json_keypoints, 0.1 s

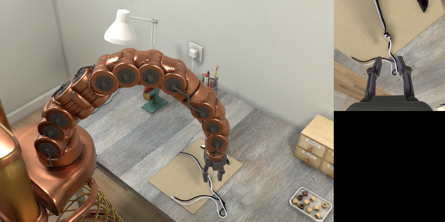R 383 -439 77, 0 1 -100, 76 -65 -1, 40. Camera -445 -968 1275, 55 50 -67, 67 -74 0
{"arm": {"points": [382.9, -440.3, 197.0, 360.0, -419.9, 77.2, 405.6, -459.0, 76.8]}}

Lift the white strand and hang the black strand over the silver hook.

{"arm": {"points": [382.7, -442.2, 194.3, 360.0, -422.7, 74.3, 405.2, -462.1, 74.3]}}
